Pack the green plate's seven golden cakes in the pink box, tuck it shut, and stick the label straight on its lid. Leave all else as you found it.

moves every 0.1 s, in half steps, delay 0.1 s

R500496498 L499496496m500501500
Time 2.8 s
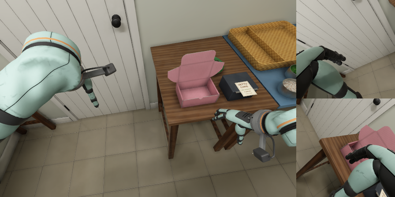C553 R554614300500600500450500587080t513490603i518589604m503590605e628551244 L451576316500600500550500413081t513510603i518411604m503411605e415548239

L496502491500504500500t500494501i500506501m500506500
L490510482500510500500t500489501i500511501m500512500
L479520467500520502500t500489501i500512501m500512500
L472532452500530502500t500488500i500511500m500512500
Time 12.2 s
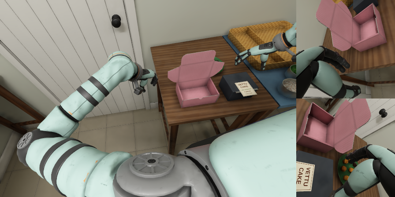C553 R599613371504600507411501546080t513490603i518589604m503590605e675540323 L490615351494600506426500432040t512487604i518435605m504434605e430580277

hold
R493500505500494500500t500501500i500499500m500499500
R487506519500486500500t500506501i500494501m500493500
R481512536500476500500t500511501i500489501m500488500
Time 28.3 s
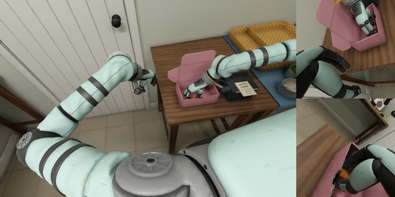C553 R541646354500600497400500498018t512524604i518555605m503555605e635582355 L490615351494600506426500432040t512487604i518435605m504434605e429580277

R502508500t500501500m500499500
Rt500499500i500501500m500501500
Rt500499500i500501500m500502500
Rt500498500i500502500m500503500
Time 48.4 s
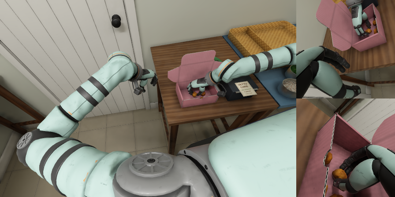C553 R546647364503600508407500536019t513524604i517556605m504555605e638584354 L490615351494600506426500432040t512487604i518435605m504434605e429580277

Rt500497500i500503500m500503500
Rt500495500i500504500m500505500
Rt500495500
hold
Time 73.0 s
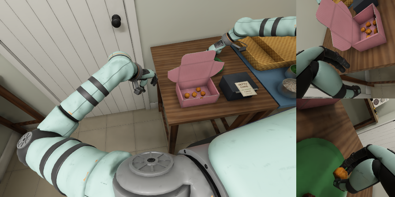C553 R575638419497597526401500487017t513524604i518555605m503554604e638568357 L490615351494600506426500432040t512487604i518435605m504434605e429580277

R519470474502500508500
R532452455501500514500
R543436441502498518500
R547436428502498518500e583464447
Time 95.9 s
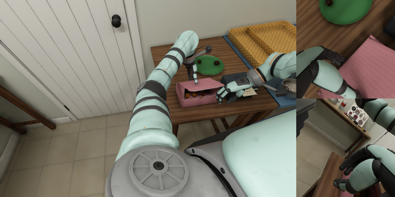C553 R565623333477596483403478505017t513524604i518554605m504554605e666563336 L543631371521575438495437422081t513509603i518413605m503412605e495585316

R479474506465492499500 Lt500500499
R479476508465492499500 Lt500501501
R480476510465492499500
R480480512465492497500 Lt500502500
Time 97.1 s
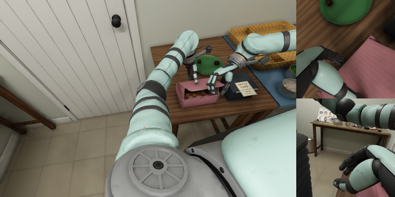C553 R557613338484574435402483504017t513524604i518554605m504554605e653566346 L543631371521575438495437422081t513509604i518413605m503412605e495585316

R498514502502500500500 Lt500499500
R500516500506500501500
R499520496508500500500
R499520494508502500500
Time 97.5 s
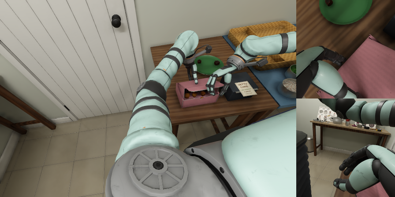C553 R557616338484576437402482503017t513524604i518554605m504554605e653568346 L543631371521575438495437422081t513508604i518413605m503412605e495585316

R499520494510502500500
R499522496512502500500m499501500 Lt500501500
R498524498514504497500m499501501 L497498496500500498500
R498524502516504497500 Li500502501m500502501
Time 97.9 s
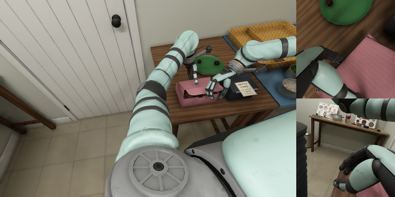C553 R557621337484580443402482503017t513524604i518554605m504554605e653569345 L543631371521576438495437422081t513508604i518411604m503411605e495585316

R499522504516504499500 L499498496i500504501
R497520505516504501500m498501500 Lm500504501
R497520505518504500500 Li499506502m500505501
R497524507522506498500 Li499505502m500505501
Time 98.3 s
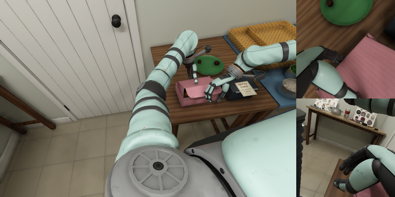C553 R557627338483587453402482503018t513524604i518554605m504555606e654570344 L543631371522576438495438422081t513509604i518410604m503410605e494585316

R496526513528506497500 Li500506502
R494518522530506498500e492484510 Lt499498501
R491510528531508500500 Li500503501
R492502530529506501500 Lt500492502i500504501
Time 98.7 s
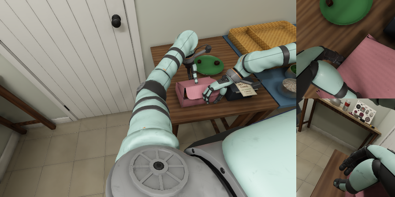C553 R556633342483594471401483503017t513524604i518554605m503555605e653569345 L543631371522575438495437422081t513511603i518413605m503412605e495585316

R493496528524504499500 Li500503501
R494492522518504500500 Lt500492502i500504501m500503500
R496494513512502500500 Lt500493502i500505502m500504500
R497496507 Lt500495501i500504501
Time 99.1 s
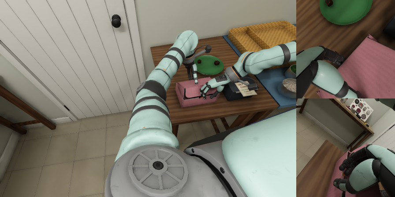C553 R555633349482598489402482503018t513524604i518554605m503555605e653567346 L543631371522575438495437422081t513507604i518413605m503413606e495585316

Lt500497501i500503501m500503500
Rm500501500 Lt500498500i500501500m500502500
Lt500499500
hold
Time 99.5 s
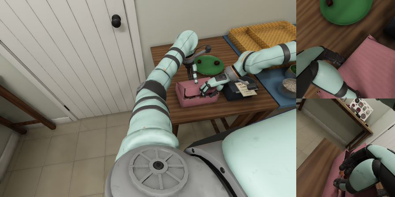C553 R555633350483598492402483503018t513524604i518554605m503555605e652567346 L543631371522575438495437422080t513507604i518415605m503415605e495585316

R500496498502500500500 L499500494504500501500t500499500m500501500
R499498496504500499500m501500500 L498500492510500500500
R498496492504500501500 L498502490514500499500i500499500
R500494490504502501500 L500504488516500499500t499498501
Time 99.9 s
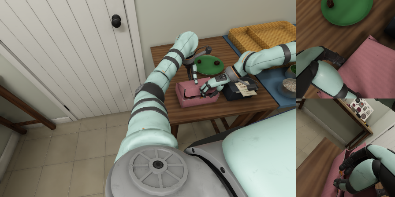C553 R555633350483598494402483502018t513524604i518554605m504555605e653567346 L543631371522578441495441420080t514509604i518416606m503415605e493586315

R501494485504502499500m499500500 L500504488520500498500
R502494481504500499500 L500504488522500498500
R502492477506500499500 L498506488524500499500
R503494475508502500500t500496500i500504500m500504500 L498508488526500499500t499500500i500499500m500497500
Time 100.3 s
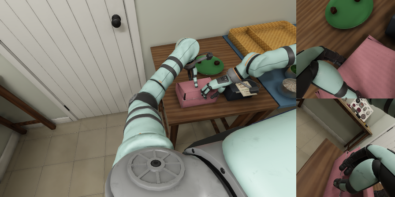C553 R556633347483598497402483502018t513524604i518554605m503555605e654569344 L543633370522586454495454412081t514508604i518414605m503415605e488592311

R513494481506508509500t500494500i500506500m500506500 L498506490526500497500t499501500i500498500e469520476
R522496489503512516500 L500506490526500497500e466510482
R529498494502512520500 L500506490524500499500
R533498493503514524500 L498506492522502500500t498501500
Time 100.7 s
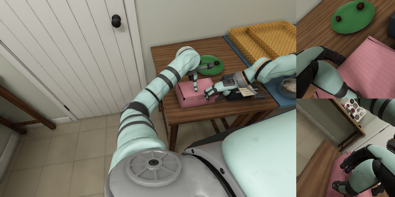C553 R559632344475597503404475507028t512519604i518560605m503560605e660573338 L543635369524593472494472404081t514509604i518413605m503413605e481597305

R535498493505516524500 L498506492518502498500
R533498491505516524500 L499504494516500497500
R533496491503516526500 L497502496512500498500
R533496491503516526500 L497498496506500501500t499499500
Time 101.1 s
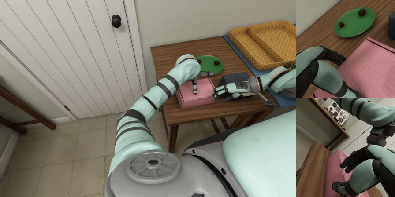C553 R566631343458590509411457517029t512519604i518560605m503561605e671576324 L543637368525596484493485401081t512510603i518413605m503413605e478601301

R533496491505516524500 L498484498t499498501
R533494491505516524500 L498468502502502500500t499496501i500505501m500503500
R533490490503516524500 L497460505506512497500t500491501i500511501m500508500
R533490490503516524500 L495460505511524494500t501488500i500514500m500512500
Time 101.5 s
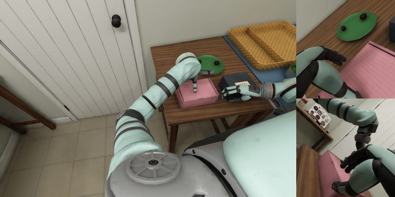C553 R574630342444581517424441526029t512519604i518560605m503561605e678580306 L543633369524596486491488401080t512507604i518415605m503414605e477600301

R531492490505516526500 L496468503515530491500t501488500i500511500m500512500
R531492490505516526500 L496482501515532491500t500489500i500510500m500512500
R531492490503516524500 L496490499515534491500t500488500i500512500m500512500
R533496491503516524500 L496494499514534489500t500487500i500511500m500512500
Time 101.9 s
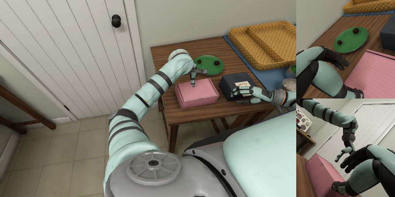C553 R581628340432568527440427532029t512519604i518560605m503561605e681583291 L542627370527596490468499405051t513493605i518430606m503429605e472598301

R533500493505516524500 L496496499515532491500t500495500i500502500m500501500
R531502494505516524500 L496494499515532491500t501485498i500508499m500504499
R532504496503516524500 L496494499515534491500t500499500i500502500m500503500
R532508496503516524500 L494494499515534491500t500494499i500507499m500504499
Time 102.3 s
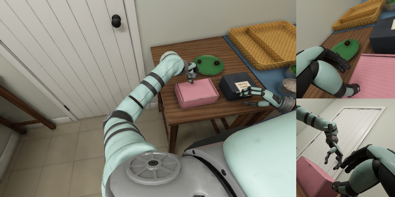C553 R588628339425554538459417537029t512519604i518560605m503561605e681585281 L542627370532594493446512417030t513480604i518440605m503436605e468598299

R532512496505516524500 L494488501515534491500t501485496i500511497m500508498
R534514497505516524500 L494484503515534491500t500502500i500498500m500501500
R535516499503516524500 L493480504515534491500
R533516500503516524500 L493478504515534491500
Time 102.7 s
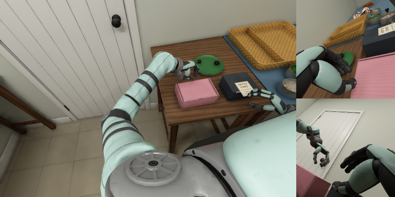C553 R596631339421538548479410538029t512519604i518560605m503561605e678590273 L541624371537593494427525436019t513474603i518445604m503441604e467597299

R524514499504512520500 L492480502515534491500
R516508499503508514500 L492482502515534493500
R508502500 L494482503515534493500
R502500500500502502500 L496484501515532491500
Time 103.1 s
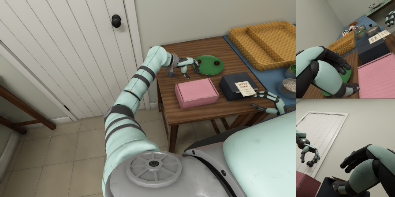C553 R601634339421527555495407537029t512519604i518560605m503561605e674595270 L540620372541591494415536460029t513482604i518439605m503440605e469595302

R500498498 L496488501511526494500
L496490501507518496500
L496494499504510497500
hold
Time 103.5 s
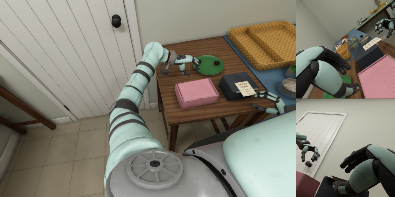C553 R602634340421526556495407537029t512519604i518560605m503561605e673595269 L539618373544589493412542478030t513482604i518439605m503440605e473593306

L499496496
hold
R498498500t500502500i500498500m500497500
R498496509t500504500i500496500m500495500
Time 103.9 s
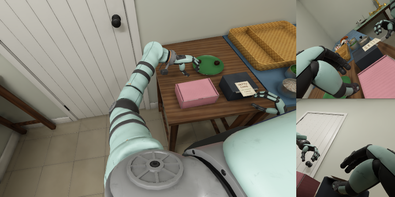C553 R601634340421526556495407537029t512519604i518560605m503561605e673595269 L539618373545589493412542479030t513482604i518439605m503440605e473593306

R496496519i500496500m500495500
R493496528500500498500t500504500i500496500m500495500
R492496532t500503500i500496500m500497500
R495496527t500501500i500499500m500499500
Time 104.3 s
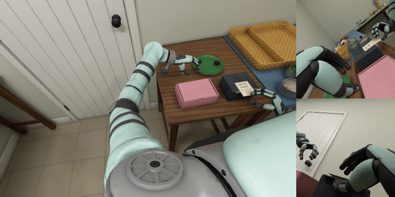C553 R601634345421527556495407537020t513523604i518556605m503555605e673597272 L539618373545589493412542479030t513482604i518439605m503440605e473593306

R496496519t501505499i500496499m500498499
R498496509t500499500i499500500m500499500
Rt500503500i500498500m500498500
Rt500499501i500501501m500501501
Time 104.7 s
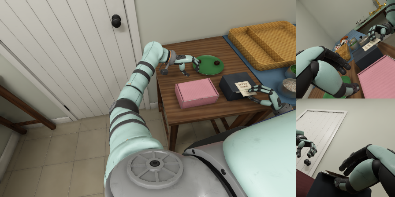C553 R600633349421527556495407537015t513525604i518553605m503553605e672598275 L539618373545589493412542479030t513482604i518439605m503440605e473593306

Rt500502500i500499500m500499500
R498498498t500501500i500499500m500498500
Rt500504500i500495500m500495500
Rt500504500m500495500
Rt500504500i500495500m500495500
Rt500504500i500494500m500495500
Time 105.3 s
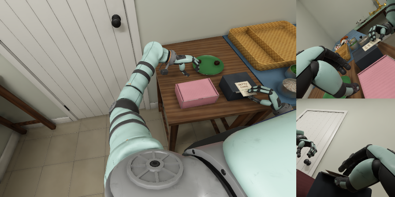C553 R600634349421527556495407537009t513528604i518550605m503549605e672598275 L539618373545589493412542479030t513482604i518439605m503440605e473593306

Rt500504500i500495500m500494500
Rt500504500i500494499m500500499
Rt499505500i500496500
Rt499505500
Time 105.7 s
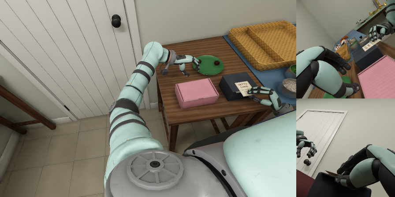C553 R600633349421527556495407537001t513531605i518544605m503547607e672598275 L539618373545589493412542479030t513482604i518439605m503440605e473593306

Rt500502499m500497499
Rt500505498i499496498m500495499
Rt501509496i499493497m500494498
Rt501511496
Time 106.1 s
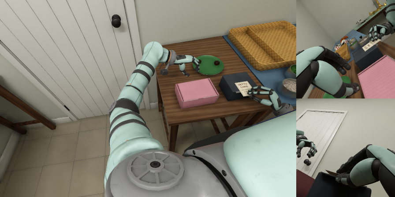C553 R600634349421527556495407537000t513532605i518543606m503547606e672598275 L539618373545589493412542479030t513482604i518439605m503440605e473593306

R500498498
R500492498496502503500m501495498
R500486498491502504500
R500474498485502507500i499493497
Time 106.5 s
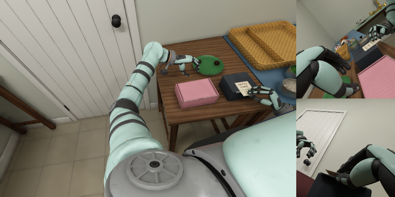C553 R600633349421527556496408538000t513534604i518542605m503546605e672598275 L539618373545589493412542479030t513482604i518439605m503440605e473593306

R499464496482504512500t501508497i499494497m500498499
R499458496480506514500t501509497i500493497
R499458496478506514500t501506498i500495498m500499500
R500462498482504512500
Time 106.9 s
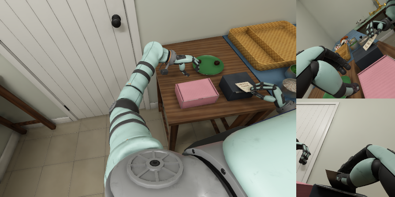C553 R600626349421528554504414550000t513534604i517542605m503545605e675594272 L539618373545589493412542479030t513482604i518439605m503440605e473593306

R500470498485504509500m500499500
R500482498
R498494498498500502500
hold
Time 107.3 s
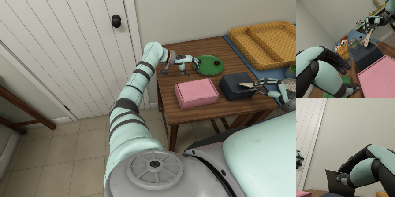C553 R600621349421529553512421560000t513534604i517543605m503545605e677591269 L539618373545589493412542479030t513482604i518439605m503440605e473593306

hold
R482494500502500500500
R460492504
R433490509503502495500
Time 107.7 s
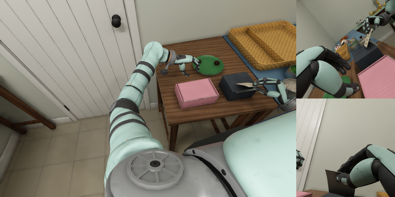C553 R599620349420528553512420559000t513534604i517543605m503545605e676592269 L539618373545589493412542479030t513482604i518439605m503440605e473593306

R411490511505502493500
R401490513502502491500t501507497i500494497
R397490514500500492500t501508497i500493497m500498499
R397490514498498492500t501509497
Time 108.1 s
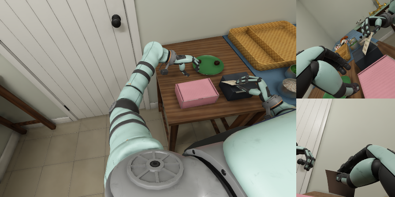C553 R581619353422530555510419557000t513534604i518542605m503545605e664606269 L539618373545589493412542479030t513482604i518439605m503440605e473593306

R397492514497498494500i499493497
R399496514497500496500
R403500513497500496500
R426508508497498496500
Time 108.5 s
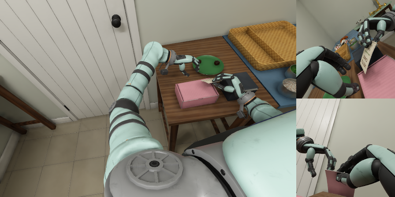C553 R558618357423534555506419559000t513534604i518542605m503545605e641620268 L539618373545589493412542479030t513482604i518439605m503440605e473593306

R456514505 L500498498
R482518502t501507497i499494497 L501504496502500508500
R498518498500500498500t501506498i499495498m500499499 L503510493503500516500
R502516498 L502518491505500524500
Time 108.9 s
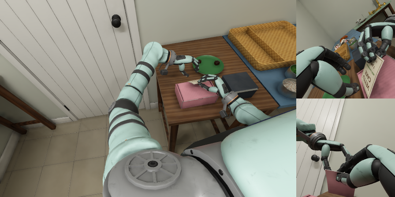C553 R546622359423535554505420560000t513534604i518542605m503545605e631624270 L539619372542590493411540479030t513482604i518439605m503440605e473593306

R501512496 L500526490506500531500
R500514492 L500528490505502536500
R502518489 L502528489505502534500
R502518489 L502526489504500530500
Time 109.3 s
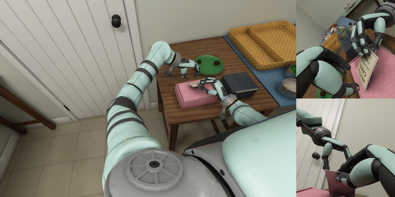C553 R547626358424536554504420560000t513534604i518543605m503545605e632624271 L538625371521598497404520481030t513482604i518439605m503440605e472591307

R502514491 L502526489505500524500
R501508496 L500522492503502514500
L501518494
L501516496
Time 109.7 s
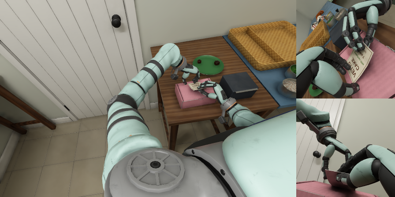C553 R547629356424536554504420560000t513534604i518543605m503545605e634623272 L538632369504600500402504482030t513482604i518439605m503440605e473590308

L501512496
L499506496
hold
hold
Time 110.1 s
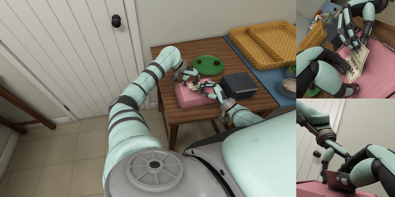C553 R547629357424536554504420560000t513534604i518543605m503545605e634623272 L538634369504600500402503482030t512482604i517439605m503440605e473591307

Rt501503499i500497499m500499500
Rt500501500i500499500m500499500 Lt501501501
Rt500499500i500501500m500501500
Rt500498500i500502500m500502500
R500496498t500497500i500503500m500503500
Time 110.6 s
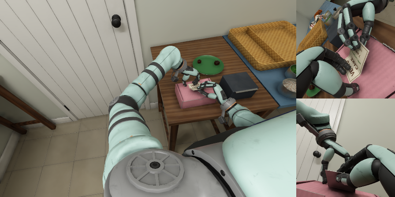C553 R547629356424536554504420560000t513533604i518543605m503545605e634623272 L538634369503600500402503482030t512482604i517439605m503440605e473591307

Rt500497500i500503500m500504500
Rt500492500i500508500m500507500
Rt501492500i500508500
R500498498t501492500
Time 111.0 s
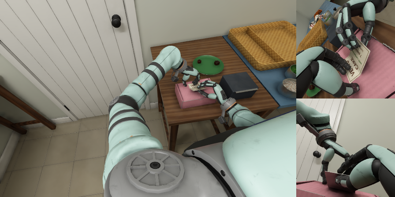C553 R547629356424536554504420560006t512529604i518547605m503550605e634623272 L538634369503600499402503482030t512482604i517439605m503440605e473591307

Rt501494500
R501494496
R503490493t502498500
R506488491
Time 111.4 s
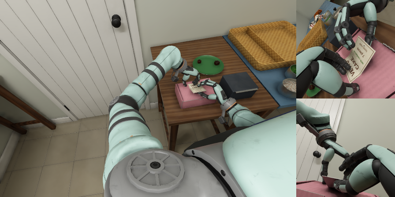C553 R547629356424536554504420560020t512521604i518553605m503554605e634623272 L538634369503600499402503482030t512482605i517439605m503440605e473591308

R508484488t501501500
R510484488
R510482488t500502500 Lt501502500
R508484488t500502500
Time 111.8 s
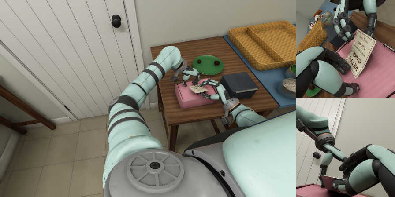C553 R549626354424536554504420560020t513521604i518553605m503554605e635622269 L538634369503600500402503482029t512481605i517439605m503440605e473591307

R506486489t500503500
R504488491 Lt502502501
hold
hold
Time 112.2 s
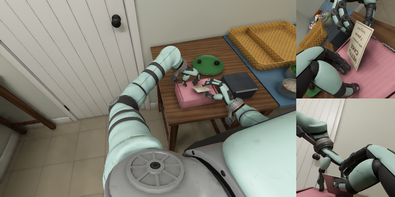C553 R550624352424536554504420560017t514524604i518553605m503554605e636621266 L538634369503600500402503482030t512482604i517439605m503440605e473591307

Rt499501500
Rt499501501
hold
hold
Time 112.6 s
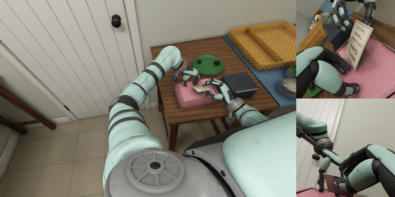C553 R550624352424536554504420560016t513525604i518553605m503554605e636621266 L538634369503600500402503482030t513482605i517439605m503440605e473591308

Rt499500500
hold
Lt502503500
Rt500499499
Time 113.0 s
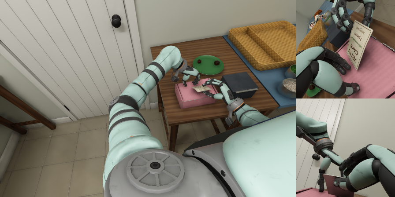C553 R550624352424536554504420560016t512525605i518553605m503554605e636621266 L538634369503600500402503482030t513482605i517439605m503440605e473591308

L497502496
L495488497500498500500
L494470499498498502500
Rt501499500 L492458502497498507500t499500500
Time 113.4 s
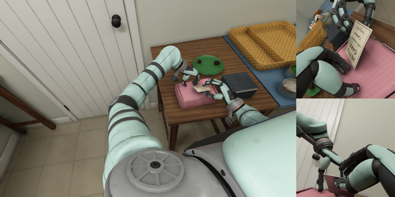C553 R550624352424536554504420560016t512524604i518553605m503554605e636622266 L538633369503600499402503482031t514483605i517439605m503440605e473590307

L490460502498498509500t499498500
L494474499
Lt499498500
hold
